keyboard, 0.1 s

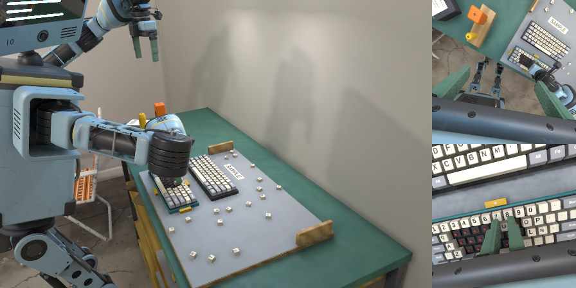R -170 600 996, 15 99 7, 42 0 -91, 14. L -263 200 1197, 0 100 0, 66 0 -75, 110. Base. Camera 1516, -2 43 90, 100 5 0

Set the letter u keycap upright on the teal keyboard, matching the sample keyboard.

R> z14
